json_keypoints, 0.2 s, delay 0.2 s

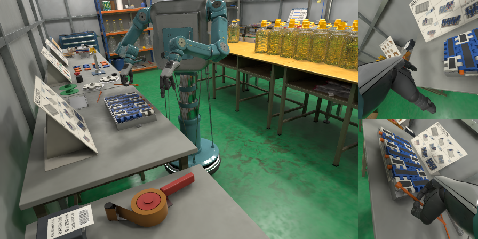R 363 -256 926, 0 0 -100, 99 -15 0, 0, tips 18 36 106, 19 54 107, 6 43 69. L 603 120 996, 0 0 -100, -100 9 0, 72, tips 16 12 123, 15 -105 124, 7 -43 74. Base. Camera 1590 566 1365, -83 -34 -43, -34 94 -8
{"right": {"points": [362.5, -255.9, 1045.7, 353.0, -254.2, 925.7, 372.8, -257.1, 925.8], "thumb": [17.7, 35.8, 106.3], "index": [18.9, 54.0, 107.4], "middle": [6.4, 43.4, 68.6]}, "left": {"points": [602.6, 119.8, 1116.4, 556.9, 124.3, 996.4, 648.3, 116.0, 996.4], "thumb": [15.6, 12.3, 122.9], "index": [15.4, -105.4, 123.8], "middle": [6.6, -43.5, 74.5]}, "base": [0.0, 0.0, 0.000]}

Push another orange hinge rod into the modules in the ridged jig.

{"right": {"points": [384.0, -159.4, 1045.6, 374.5, -161.4, 925.6, 394.2, -158.1, 925.6], "thumb": [17.8, 37.4, 105.8], "index": [18.9, 52.6, 106.7], "middle": [6.3, 43.3, 68.4]}, "left": {"points": [602.6, 120.0, 1116.4, 557.1, 124.3, 996.4, 648.1, 116.1, 996.4], "thumb": [15.6, 11.6, 123.3], "index": [15.2, -104.9, 124.1], "middle": [6.6, -43.5, 74.6]}, "base": [0.2, 0.0, 0.000]}
